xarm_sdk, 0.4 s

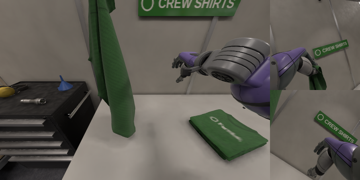R 537 -188 1242, 58 0 -82, 82 1 58, 60, tips 15 9 125, 21 85 126, 4 84 126, -13 85 121. L 557 104 1581, 44 -50 -74, -81 14 -58, 0, tips 13 -42 125, 22 -50 126, 1 -51 126, -13 -47 121. Base. Head 0 32. Camera 152 0 1390, 85 0 -53, 0 -100 0
right.set_servo_cartesian([537.3, -188.0, 1241.5, 144.8, 0.2, 90.4])
right.set_gripper_position(534)
right.move_thumb(14.8, 9.1, 124.7)
right.move_index(21.0, 84.6, 125.6)
right.move_middle(4.2, 84.2, 125.5)
right.move_ring(-12.6, 84.9, 121.4)
left.set_servo_cartesian([556.9, 103.9, 1580.8, -142.2, -20.0, -114.7])
left.set_gripper_position(0)
left.move_thumb(13.0, -42.3, 124.5)
left.move_index(22.5, -50.1, 125.6)
left.move_middle(1.3, -50.8, 125.6)
left.move_ring(-12.9, -46.9, 121.4)
base.move(0.0, 0.0, 0.0)
head.move(0.0, 32.0)

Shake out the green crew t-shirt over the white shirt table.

right.set_servo_cartesian([524.5, -209.7, 1208.1, 142.1, -0.2, 95.0])
right.set_gripper_position(538)
right.move_thumb(14.6, 9.2, 124.7)
right.move_index(20.9, 85.1, 125.3)
right.move_middle(4.3, 84.4, 125.6)
right.move_ring(-12.7, 85.0, 121.4)
left.set_servo_cartesian([556.5, 103.9, 1581.4, -142.2, -20.0, -114.7])
left.move_thumb(19.3, -76.6, 105.8)
left.move_index(18.0, -28.4, 115.0)
left.move_middle(4.5, -39.8, 119.3)
base.move(-0.1, 0.1, 0.0)
head.move(-0.1, 32.1)
